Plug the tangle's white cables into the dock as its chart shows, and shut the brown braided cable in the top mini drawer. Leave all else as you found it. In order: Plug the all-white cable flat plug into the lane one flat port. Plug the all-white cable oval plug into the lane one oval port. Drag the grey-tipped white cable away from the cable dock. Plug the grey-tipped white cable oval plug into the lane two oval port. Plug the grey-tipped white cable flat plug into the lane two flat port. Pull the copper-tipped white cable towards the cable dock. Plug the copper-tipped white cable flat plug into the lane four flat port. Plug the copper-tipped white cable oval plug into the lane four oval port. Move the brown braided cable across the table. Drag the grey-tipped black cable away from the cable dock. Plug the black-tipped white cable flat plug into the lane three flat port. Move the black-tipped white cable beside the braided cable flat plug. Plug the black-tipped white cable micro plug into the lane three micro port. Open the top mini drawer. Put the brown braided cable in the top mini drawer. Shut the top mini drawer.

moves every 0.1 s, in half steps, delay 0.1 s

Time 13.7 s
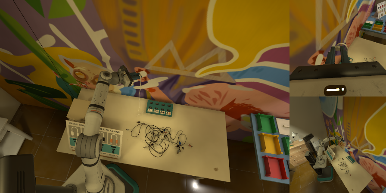C561 R503719406584538540543500410014e447686291

hold
hold
hold
hold
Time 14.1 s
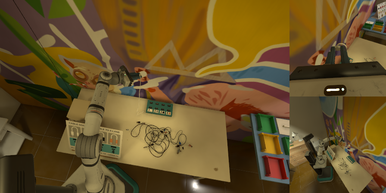C561 R502719406584537540543500410014e447686290

hold
hold
hold
hold
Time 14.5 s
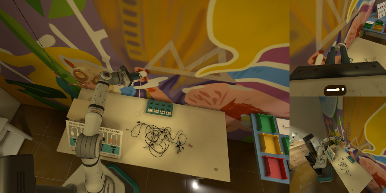C561 R502719406584537540543500410014e447686290

hold
hold
hold
hold
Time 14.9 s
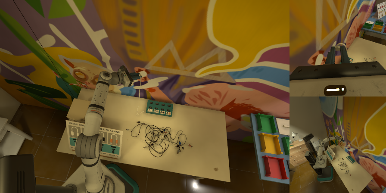C561 R502719406584537540543500410014e447686290

R492500499
R483502501500498500500
R468504502500494500500
R455508502500492500500
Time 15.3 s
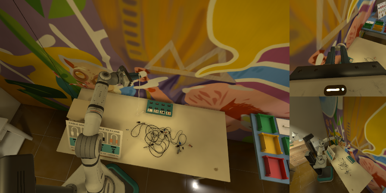C561 R501719406583537541544500410014e447686290

R442510502500492500500
R429512504500490500500
R414516505500488500500
R401518505500486500500
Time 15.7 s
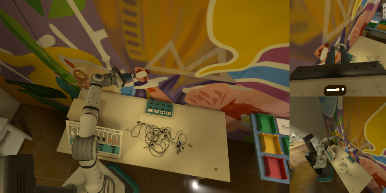C561 R488722407581537546550500413014e444685288

R392520506500484500500
R386522506499482502500
R388524507499482502500
R392528506500484500500
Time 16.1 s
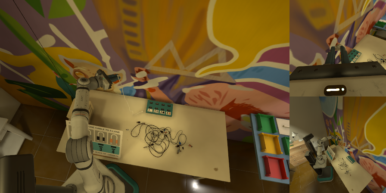C561 R465726408575537555559500420014e438684286

R404538508500486500500
R417548510499488502500
R433558511499492502500
R446568511497494501500
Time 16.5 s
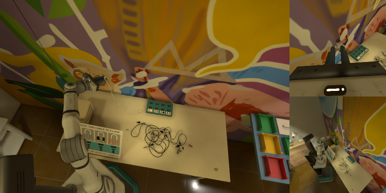C561 R444734410568538563567500426014e432686288

R460580514
R472590514
R484600516499502502500
R494606517
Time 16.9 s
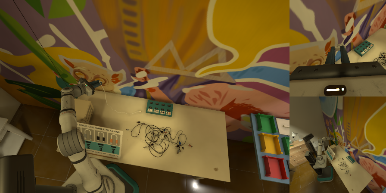C561 R434751412567538564569500428014e427690296

R504608518499504502500
R513608519497504503500
R518606521497504503500
R523604525499504502500
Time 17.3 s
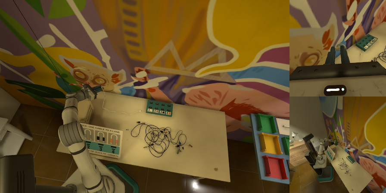C561 R435775416568540562567500426014e423699308

R532610530499504502500
R540618532497504501500
R550622534497506501500
R554620533499506504500
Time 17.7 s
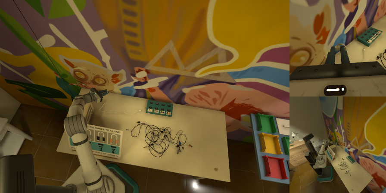C561 R442799423569542559565500424014e422711323

R555620525499504504500
R554618514499504502500
R551620498499504502500
R549618485497504501500
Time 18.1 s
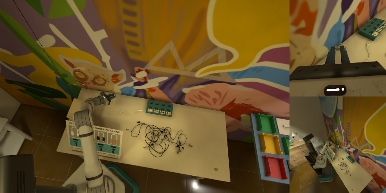C561 R453825428571544555561500421014e425729337

R540606480497504501500
R529588482499504502500
R519570487
R511552491
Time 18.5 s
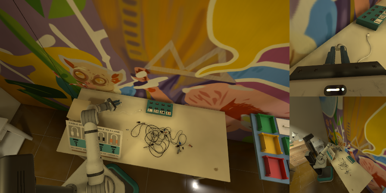C561 R462849425572545552559500419014e429744344

R504534495
R501518498
hold
R500500500
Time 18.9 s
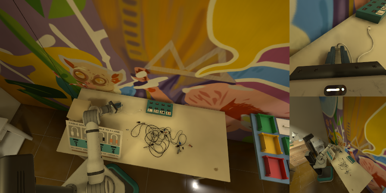C561 R464857424572545552559500419014e429750346

hold
hold
R500504500
R498508499499500502500
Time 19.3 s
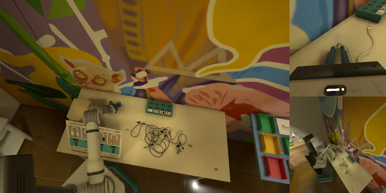C561 R464857424572545552559500419014e429750347

R495506496495500509500
R492504493489500515500
R490504492487500519500
R488506492487500519500
